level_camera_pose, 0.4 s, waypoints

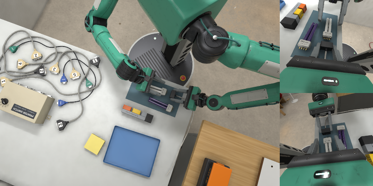R 103 920 198, 77 58 -27, -33 0 -94, 56. L 181 966 172, -78 56 27, 33 1 94, 42. Camera 986, 0 98 19, 100 0 0
R526730300577558473467500406056 L545742293422556527533501594042

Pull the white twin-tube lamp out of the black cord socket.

R527732299577558473467500406056 L545742293422556527533500594032
